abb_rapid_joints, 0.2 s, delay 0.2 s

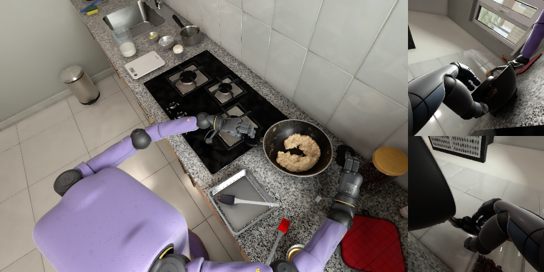R joints 110 62 -120 52 75 42 33, 740 -565 89, 94 14 -31, 31 6 95, 40, tips 17 13 105, 26 69 106, 7 69 106. L joints 95 -5 -73 47 -27 25 95, 671 -199 92, 29 -77 -56, -8 57 -82, 40, tips 16 -11 105, 26 -67 106, 7 -67 106. Torso joints 197. Camera 201 -420 891, 39 39 -83, 57 -81 -12
T_ROB_R: MoveAbsJ [110.2,62.0,-120.1,52.0,75.0,41.9,32.7], vmax, fine, tool0;
T_ROB_R: g_MoveTo 40.4;
T_ROB_R: Set_thumb [16.7,13.4,105.4];
T_ROB_R: Set_index [26.3,69.4,106.2];
T_ROB_R: Set_middle [7.2,69.4,106.2];
T_ROB_L: MoveAbsJ [95.4,-5.2,-73.0,46.5,-27.1,24.8,94.8], vmax, fine, tool0;
T_ROB_L: g_MoveTo 40.0;
T_ROB_L: Set_thumb [15.8,-11.1,105.3];
T_ROB_L: Set_index [26.3,-66.7,106.0];
T_ROB_L: Set_middle [7.2,-66.7,106.0];
Set_torso [197.4];

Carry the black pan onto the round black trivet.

T_ROB_R: MoveAbsJ [110.6,62.7,-120.1,52.9,74.8,41.7,32.4], vmax, fine, tool0;
T_ROB_R: g_MoveTo 42.5;
T_ROB_R: Set_thumb [16.5,11.2,105.3];
T_ROB_R: Set_index [26.3,69.2,105.9];
T_ROB_R: Set_middle [7.2,69.2,105.9];
T_ROB_L: MoveAbsJ [95.4,-4.4,-73.2,47.7,-27.2,24.4,95.2], vmax, fine, tool0;
T_ROB_L: g_MoveTo 42.7;
T_ROB_L: Set_thumb [16.8,-11.1,105.3];
T_ROB_L: Set_index [26.3,-70.2,106.6];
T_ROB_L: Set_middle [7.2,-69.3,106.6];
